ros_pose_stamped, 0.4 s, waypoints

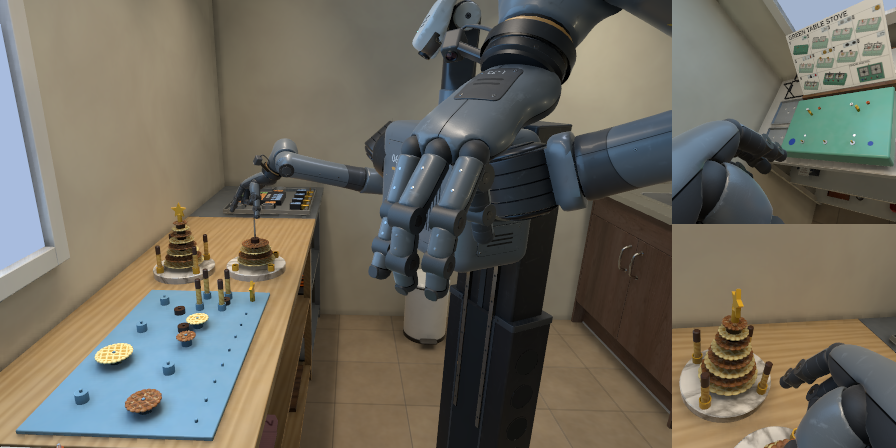R 319 -627 213, 30 16 -94, 37 -93 -4, 67, tips 17 -10 123, 29 103 125, 6 44 75, -13 40 66. L 393 441 476, 0 0 -100, -94 -34 0, 96, tips 17 13 122, 29 -106 123, 6 -107 125, -18 -107 121. Base. Camera 599 706 596, -38 -87 -30, -92 40 1
right_pose: {position: {x: 0.3194, y: -0.6265, z: 0.2125}, orientation: {x: -0.968, y: -0.182, z: -0.166, w: 0.050}}
right_gripper: {position: 0.0673}
right_thumb: {thumb_x: 0.0167, thumb_y: -0.0105, thumb_z: 0.1226}
right_index: {index_x: 0.0287, index_y: 0.1027, index_z: 0.1246}
right_middle: {middle_x: 0.0056, middle_y: 0.0440, middle_z: 0.0748}
right_ring: {ring_x: -0.0131, ring_y: 0.0405, ring_z: 0.0664}
left_pose: {position: {x: 0.3926, y: 0.4413, z: 0.4760}, orientation: {x: -0.819, y: 0.574, z: 0.000, w: 0.001}}
left_gripper: {position: 0.0960}
left_thumb: {thumb_x: 0.0169, thumb_y: 0.0126, thumb_z: 0.1220}
left_index: {index_x: 0.0291, index_y: -0.1060, index_z: 0.1235}
left_middle: {middle_x: 0.0056, middle_y: -0.1069, middle_z: 0.1246}
left_ring: {ring_x: -0.0180, ring_y: -0.1070, ring_z: 0.1210}
base: {forward: 0.0000, left: 0.0000, turn_left: 0.000}

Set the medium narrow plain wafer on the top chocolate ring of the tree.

right_pose: {position: {x: 0.4357, y: -0.5163, z: 0.1754}, orientation: {x: -0.961, y: -0.218, z: -0.161, w: 0.055}}
right_gripper: {position: 0.0672}
right_thumb: {thumb_x: 0.0170, thumb_y: -0.0107, thumb_z: 0.1223}
right_index: {index_x: 0.0288, index_y: 0.1026, index_z: 0.1247}
right_middle: {middle_x: 0.0056, middle_y: 0.0437, middle_z: 0.0746}
right_ring: {ring_x: -0.0133, ring_y: 0.0405, ring_z: 0.0665}
left_pose: {position: {x: 0.3931, y: 0.4410, z: 0.4759}, orientation: {x: -0.819, y: 0.574, z: 0.000, w: 0.001}}
base: {forward: -0.0001, left: 0.0000, turn_left: 0.000}
